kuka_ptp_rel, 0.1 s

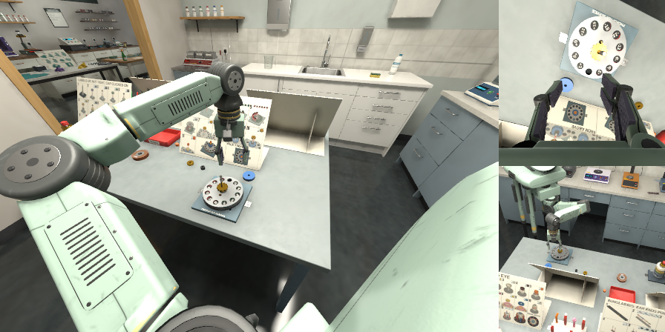R joints -21 112 76 97 66 100 133, 631 -256 148, -1 0 -100, 56 83 0, 66. Torso joints 614. Base. Head -34 40. Camera 226 -48 493, 63 -43 -64, -56 -83 0

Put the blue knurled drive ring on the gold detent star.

PTP_REL {A1 2.39, A2 -1.45, A3 1.63, A4 -1.06, A5 1.94, A6 -1.01, A7 3.24}
